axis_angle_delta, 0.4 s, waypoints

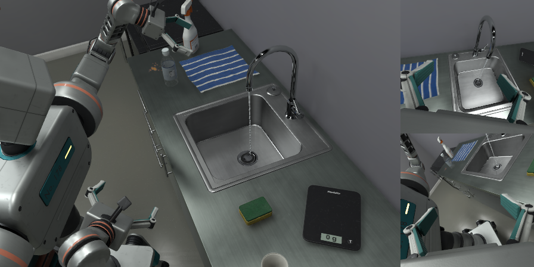R 339 -62 1202, 0 87 -49, 89 -22 -40, 144. L 429 574 1294, 78 19 -59, 14 -98 -13, 144. Camera 684 -621 1994, -16 70 -69, 99 12 -11

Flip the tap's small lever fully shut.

right position: 0.4 0.0 -10.6; rotation: 0.07 1.00 -0.06 1.1
left position: 0.6 0.0 -10.7; rotation: -0.11 0.99 0.01 1.2
